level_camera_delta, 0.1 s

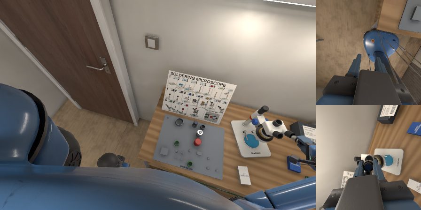R 631 622 185, 30 61 73, 28 68 -68, 29. L -182 794 101, 1 100 5, 95 0 -30, 42. Base. Camera 941, 0 86 52, 100 0 0

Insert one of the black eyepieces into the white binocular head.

R509504505502499499491 L499500500500500500500 B500500500
